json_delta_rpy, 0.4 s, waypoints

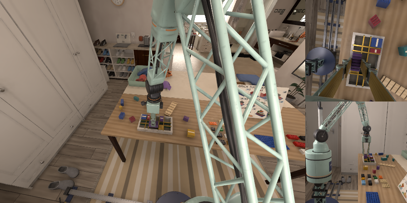R 561 278 110, 0 0 -100, 100 1 0, 39. Base. Camera 63 221 783, 73 10 -67, 13 -99 0

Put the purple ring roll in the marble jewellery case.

{"arm": {"position": {"x": -0.2, "y": -0.1, "z": -22.8}, "grip": 0.17}}
